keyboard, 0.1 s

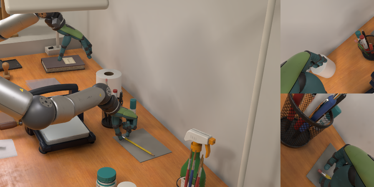R -18 888 1479, 9 99 -10, 73 0 69, 8, tips 15 31 124, 16 64 125, 6 44 69, -9 41 62, -22 40 56. L -224 676 1702, 0 100 0, -93 0 -37, 96, tips 15 12 123, 21 -106 124, 4 -106 125, -13 -107 122, -28 -104 102. Camera 1665, 2 44 90, 100 -5 0

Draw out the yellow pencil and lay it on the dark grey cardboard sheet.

R> z18 thumb 0 -2 0 index 0 2 0 middle 0 0 1 little 0 -1 1
